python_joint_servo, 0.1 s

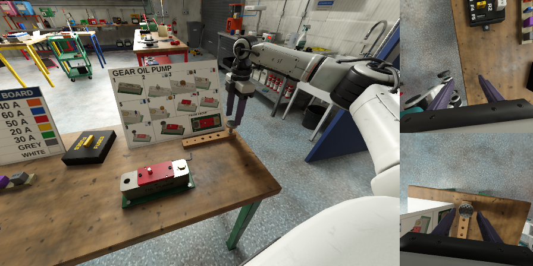R joints 97 54 -90 72 -88 96 119, 535 -406 106, 0 1 -100, -98 18 0, 64. L joints 112 65 -101 117 -78 94 -49, 390 293 121, 0 0 -100, 98 -18 0, 74. Torso joints 331. Base. Camera 145 -40 460, 67 -36 -65, -47 -88 0
right.servo_j([1.693, 0.946, -1.572, 1.261, -1.528, 1.683, 2.074])
right.gripper.move(0.064)
left.servo_j([1.948, 1.141, -1.763, 2.048, -1.365, 1.636, -0.853])
left.gripper.move(0.074)
torso.move(0.331)
base.move(0.000, 0.000, 0.000)

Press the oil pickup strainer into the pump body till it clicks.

right.servo_j([1.693, 0.947, -1.572, 1.263, -1.528, 1.683, 2.074])
